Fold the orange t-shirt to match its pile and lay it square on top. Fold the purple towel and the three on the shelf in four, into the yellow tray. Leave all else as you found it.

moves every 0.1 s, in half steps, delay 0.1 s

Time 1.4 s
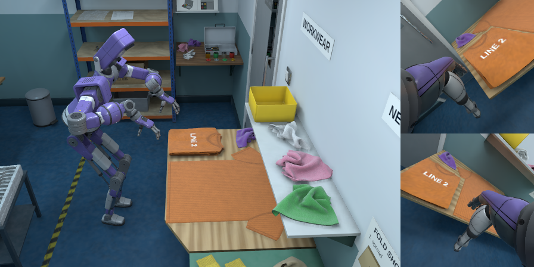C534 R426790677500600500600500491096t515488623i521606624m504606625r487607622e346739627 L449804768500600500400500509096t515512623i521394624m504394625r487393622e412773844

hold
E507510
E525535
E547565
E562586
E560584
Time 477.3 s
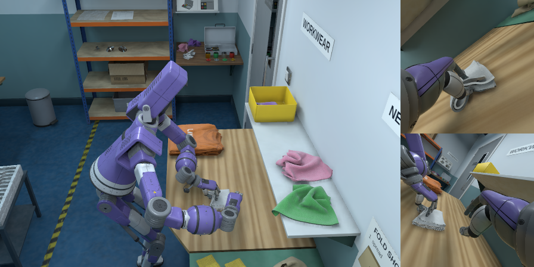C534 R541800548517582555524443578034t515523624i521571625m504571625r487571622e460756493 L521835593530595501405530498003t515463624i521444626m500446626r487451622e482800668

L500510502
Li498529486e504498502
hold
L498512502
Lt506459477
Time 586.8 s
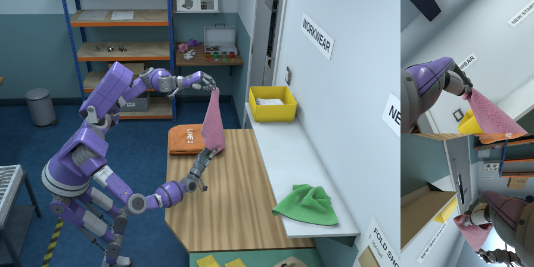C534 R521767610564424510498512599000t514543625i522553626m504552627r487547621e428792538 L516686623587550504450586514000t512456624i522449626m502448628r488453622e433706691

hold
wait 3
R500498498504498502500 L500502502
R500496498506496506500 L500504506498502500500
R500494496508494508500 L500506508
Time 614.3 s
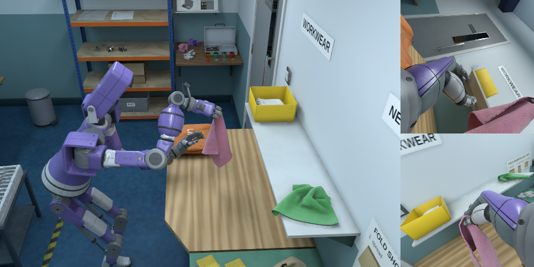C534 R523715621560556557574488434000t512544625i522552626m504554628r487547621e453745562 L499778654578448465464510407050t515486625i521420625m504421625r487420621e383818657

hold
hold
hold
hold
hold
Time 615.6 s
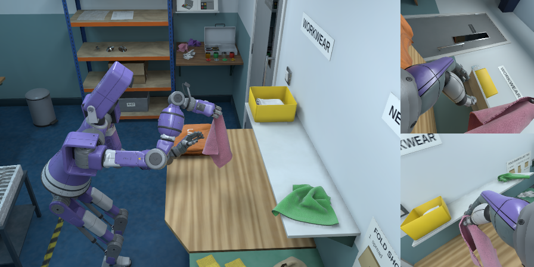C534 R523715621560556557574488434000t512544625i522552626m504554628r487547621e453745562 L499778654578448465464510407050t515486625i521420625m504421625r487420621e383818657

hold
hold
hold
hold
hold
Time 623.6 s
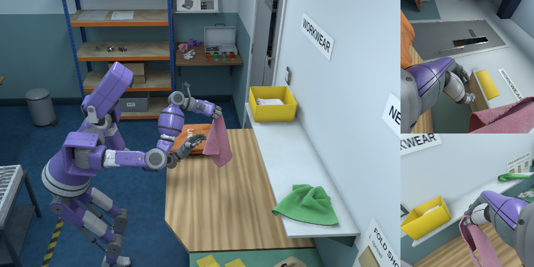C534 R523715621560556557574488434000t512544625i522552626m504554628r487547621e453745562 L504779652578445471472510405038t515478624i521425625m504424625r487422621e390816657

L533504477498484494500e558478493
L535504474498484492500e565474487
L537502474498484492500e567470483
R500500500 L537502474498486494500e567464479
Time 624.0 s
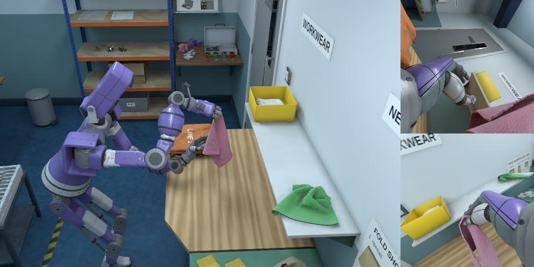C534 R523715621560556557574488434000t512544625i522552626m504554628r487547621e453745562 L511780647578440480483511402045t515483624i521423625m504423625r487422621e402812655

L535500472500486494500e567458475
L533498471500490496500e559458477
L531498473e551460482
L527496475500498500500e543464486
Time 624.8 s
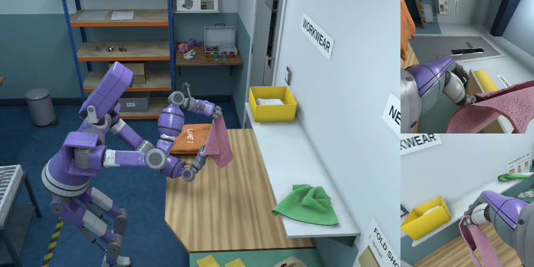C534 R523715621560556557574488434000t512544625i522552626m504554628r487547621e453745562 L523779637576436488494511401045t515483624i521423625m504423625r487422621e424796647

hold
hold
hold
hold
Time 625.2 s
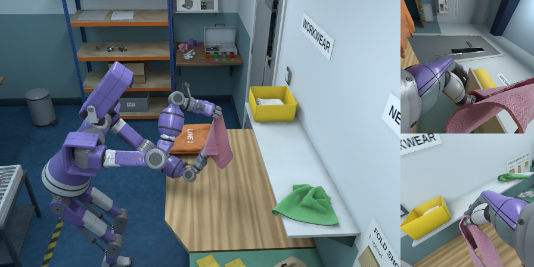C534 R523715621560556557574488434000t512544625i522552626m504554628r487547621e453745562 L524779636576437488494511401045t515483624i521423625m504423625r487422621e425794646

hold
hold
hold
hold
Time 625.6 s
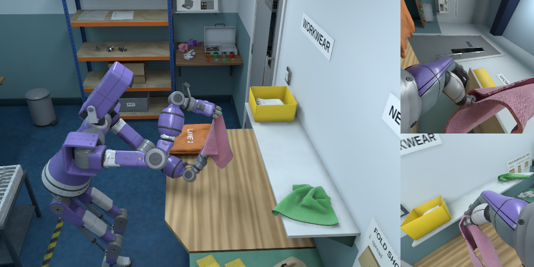C534 R523715621560556557574488434000t512544625i522552626m504554628r487547621e453745562 L524779636577437488494511401045t515483624i521423625m504423625r487422621e425795646

hold
hold
hold
hold
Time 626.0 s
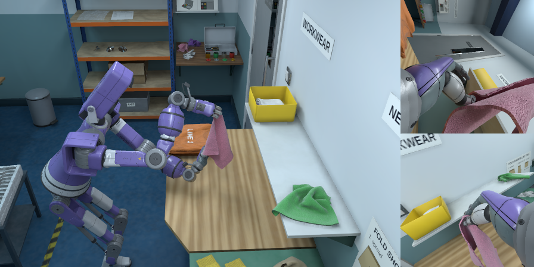C534 R523715621560556557574488434000t512544625i522552626m504554628r487547621e453745562 L524779636577437488494511401045t515483624i521423625m504423625r487422621e425795646

hold
hold
hold
hold
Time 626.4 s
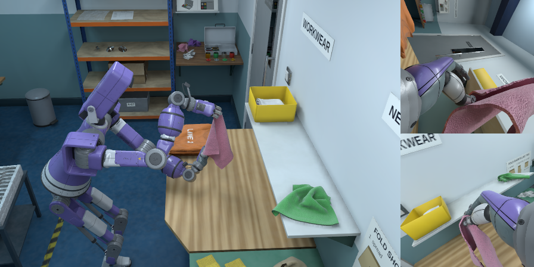C534 R523715621560556557574488434000t512544625i522552626m504554628r487547621e453745562 L524779636577437488494511401045t515483624i521423625m504423625r487422621e425795646

hold
hold
hold
hold
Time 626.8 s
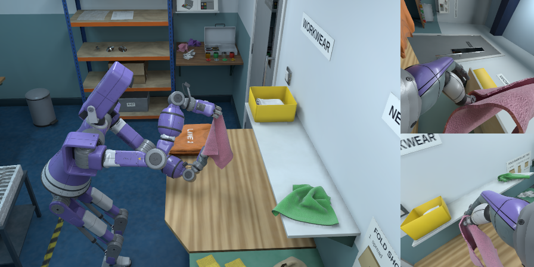C534 R523715621560556557574488434000t512544625i522552626m504554628r487547621e453745562 L524779636577437488494511401045t515483624i521423625m504423625r487422621e425795646

hold
hold
hold
hold
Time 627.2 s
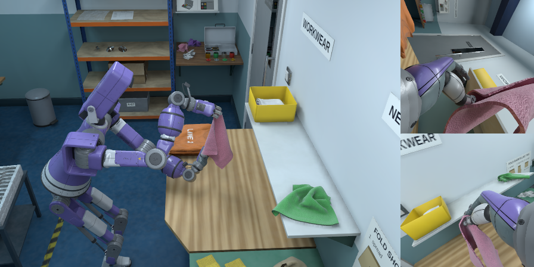C534 R523715621560556557574488434000t512544625i522552626m504554628r487547621e453745562 L524779636577437488494511401045t515483624i521423625m504423625r487422621e425795646

hold
hold
hold
hold
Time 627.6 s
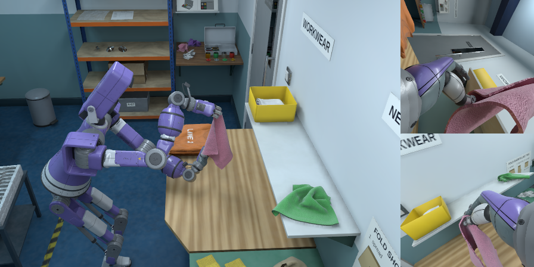C534 R523715621560556557574488434000t512544625i522552626m504554628r487547621e453745562 L524779636577437488494511401045t515483624i521423625m504423625r487422621e425795646

hold
hold
hold
hold
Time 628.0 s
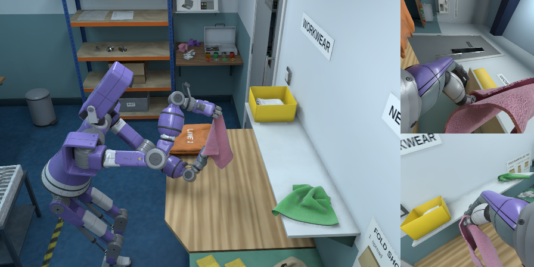C534 R523715621560556557574488434000t512544625i522552626m504554628r487547621e453745562 L524779636577437488494511401045t515483624i521423625m504423625r487422621e425795646

hold
hold
hold
hold
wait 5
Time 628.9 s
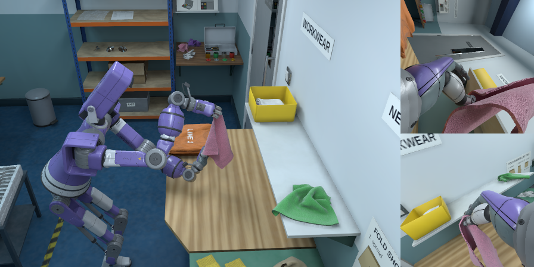C534 R523715621560556557574488434000t512544625i522552626m504554628r487547621e453745562 L524779636577437488494511401045t515483624i521423625m504423625r487422621e425795646

hold
hold
hold
hold
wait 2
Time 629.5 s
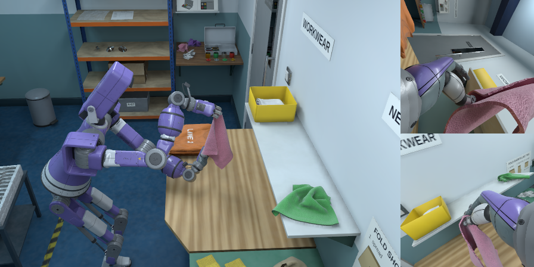C534 R523715621560556557574488434000t512544625i522552626m504554628r487547621e453745562 L524779636577437488494511401045t515483624i521423625m504423625r487422621e425795646

hold
hold
hold
hold
hold
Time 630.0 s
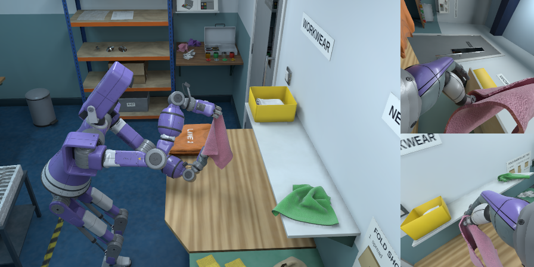C534 R523715621560556557574488434000t512544625i522552626m504554628r487547621e453745562 L524779636577437488494511401045t515483624i521423625m504423625r487422621e425795646

hold
hold
hold
hold
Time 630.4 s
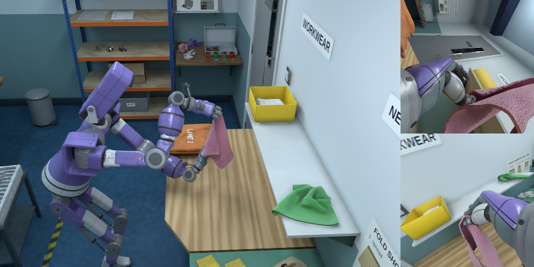C534 R523715621560556557574488434000t512544625i522552626m504554628r487547621e453745562 L524779636577437488494511401045t515483624i521423625m504423625r487422621e425795646

hold
hold
hold
hold
hold
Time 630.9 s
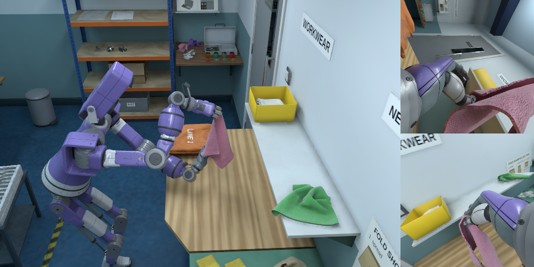C534 R523715621560556557574488434000t512544625i522552626m504554628r487547621e453745562 L524779636577437488494511401045t515483624i521423625m504423625r487422621e425795646

hold
hold
hold
hold
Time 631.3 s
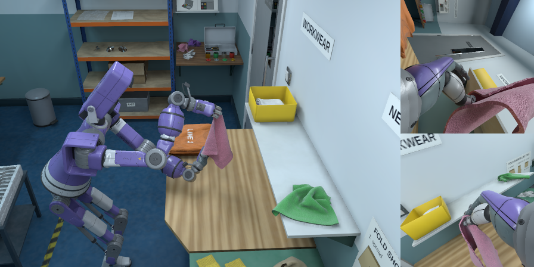C534 R523715621560556557574488434000t512544625i522552626m504554628r487547621e453745562 L524779636577437488494511401045t515483624i521423625m504423625r487422621e425795646

hold
hold
hold
hold
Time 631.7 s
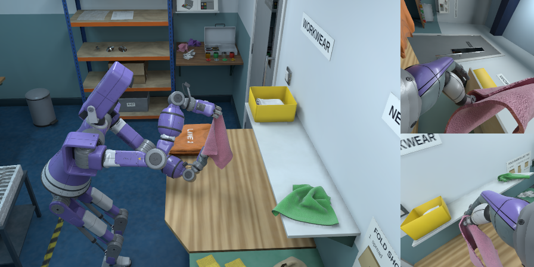C534 R523715621560556557574488434000t512544625i522552626m504554628r487547621e453745562 L524779636577437488494511401045t515483624i521423625m504423625r487422621e425795646

hold
hold
hold
hold
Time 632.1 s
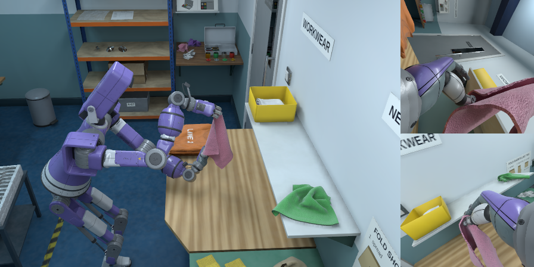C534 R523715621560556557574488434000t512544625i522552626m504554628r487547621e453745562 L524779636577437488494511401045t515483624i521423625m504423625r487422621e425795646

hold
hold
hold
L500490500
L500478498
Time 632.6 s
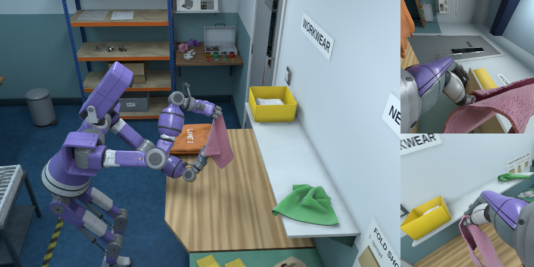C534 R523715621560556557574488434000t512544625i522552626m504554628r487547621e453745562 L524779636577437488494511401045t515483624i521423625m504423625r487422621e425795646

L500472498e501502516
L500474498e503500518
L500484498
hold
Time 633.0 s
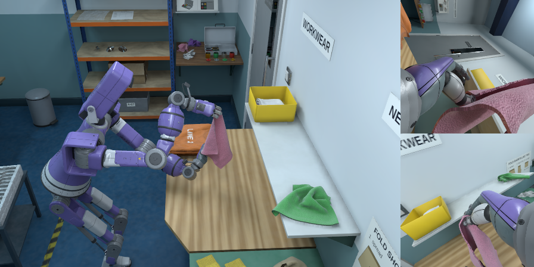C534 R523715621560556557574488434000t512544625i522552626m504554628r487547621e453745562 L524774636577437488494511401045t515483624i521423625m504423625r487422621e425795649

hold
hold
hold
L500498502t500496500i500504500m500504500r500504500
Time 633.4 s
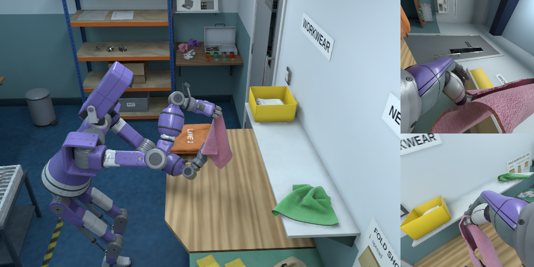C534 R523715621560556557574488434000t512544625i522552626m504554628r487547621e453745562 L524773636577437488494511401045t515483624i521423625m504423625r487422621e425795649

L500496504t500490500i500510500m500509500r500509500
L502496508t500488500i500512500m500512500r500512500e505498514
L502498510t500491499i500505499m500502499r500506500e507496518
L502496510t500501500i500502500m500501500r500501500e505498518
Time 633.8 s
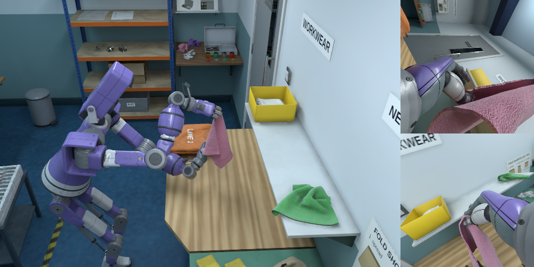C534 R523715621560556557574488434000t512544625i522552626m504554628r487547621e453745562 L524773636577437488494511401033t515477624i521430626m504429625r487429621e426795650

L500496510t500499500i500502500m500502500r500502500e503500516
L500494510t501490497i500507498m500505499r500505500e503498514
L500494510t500500501i500501500m500501500r500502500e503498514
L500496508t500498500i500501500m500501500r500502500
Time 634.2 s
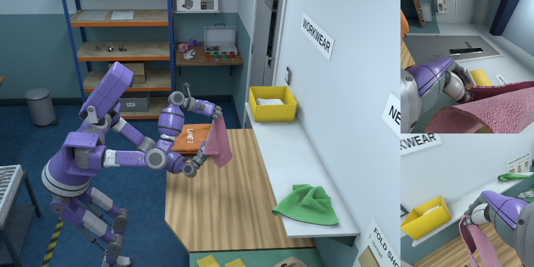C534 R523715621560556557574488434000t512544625i522552626m504554628r487547621e453745562 L524772639577437488494511401020t515470623i521436625m504435625r487435622e426795654

Lt501487496i499507498m500504499r500504500
L502500502t500497500i500501500m500501500r500502500
Lt501491497i500504499m500503499r500503500
Lt499510503i501495502m500498501r500496500
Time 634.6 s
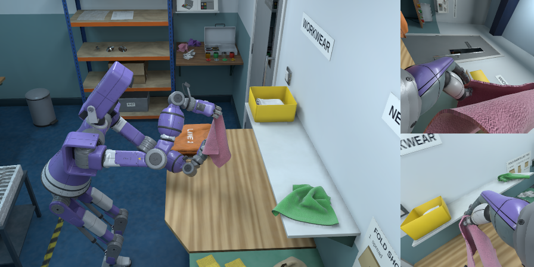C534 R523715621560556557574488434000t512544625i522552626m504554628r487547621e453745562 L524771640577437488494511401007t516461622i520441623m504437624r487439622e427795655

Lt499508502i500496501
Lr500497500
Lr500499500
hold
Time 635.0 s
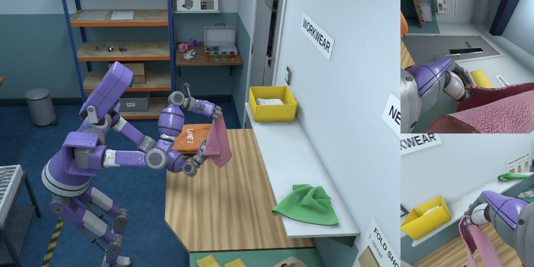C534 R523715621560556557574488434000t512544625i522552626m504554628r487547621e453745562 L525771640577437488494511401018t515469624i521436625m504436625r487435622e427795655

hold
hold
hold
hold
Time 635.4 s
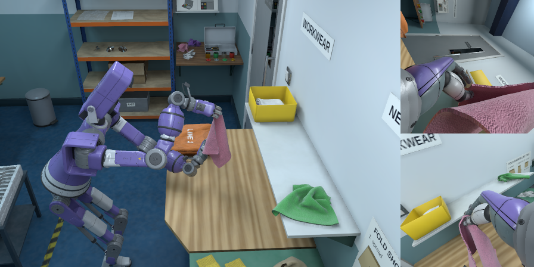C534 R523715621560556557574488434000t512544625i522552626m504554628r487547621e453745562 L525771640577437488494511401019t515470624i521436625m504436625r487435622e427795655

hold
hold
hold
hold
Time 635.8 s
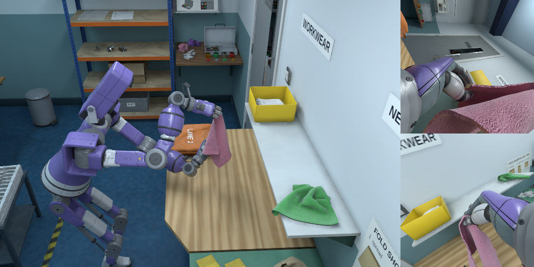C534 R523715621560556557574488434000t512544625i522552626m504554628r487547621e453745562 L525771640577437488494511401019t515470624i521436625m504436625r487435622e427795655

hold
hold
hold
hold
